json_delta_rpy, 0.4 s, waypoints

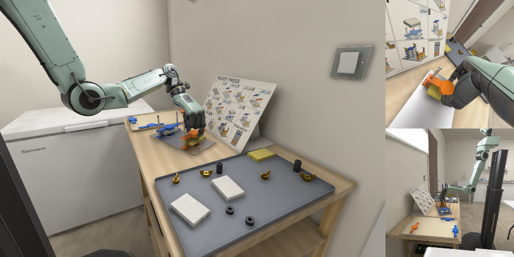R 554 65 70, 0 0 -100, 35 -94 0, 27, tips 20 25 149, 20 87 150, 8 54 76, -14 51 67. Base. Camera 247 -593 373, 39 84 -37, 90 -42 -2

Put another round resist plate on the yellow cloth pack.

{"arm": {"position": {"x": -0.4, "y": 0.1, "z": -14.0}, "rotation": {"roll": 0.1, "pitch": -0.2, "yaw": 0.0}, "grip": 0.10, "thumb": {"thumb_x": 2.1, "thumb_y": 18.0, "thumb_z": -4.0}, "index": {"index_x": 2.0, "index_y": -18.0, "index_z": -4.0}, "middle": {"middle_x": 0.0, "middle_y": 0.0, "middle_z": 0.3}, "ring": {"ring_x": 0.0, "ring_y": 0.0, "ring_z": -0.1}}, "base": {"forward": 0.1, "left": 0.0, "turn_left": 0.0}}
